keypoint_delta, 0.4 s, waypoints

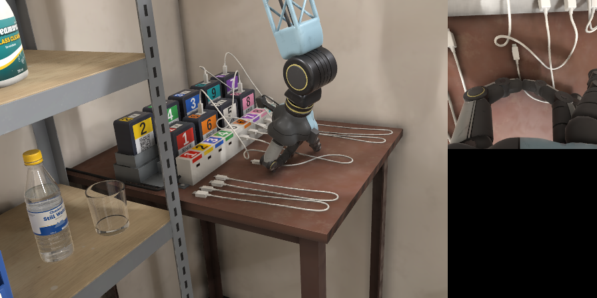R 93 474 1054, -22 89 40, 69 -14 71, 0, tips 0 -11 158, 30 124 157, 0 7 161, -30 116 165. Base. Camera 484, -3 37 93, 100 9 0

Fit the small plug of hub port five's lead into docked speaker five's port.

R503502499495501496501500502t500509494i500500500m500484490r500504497 B500500500
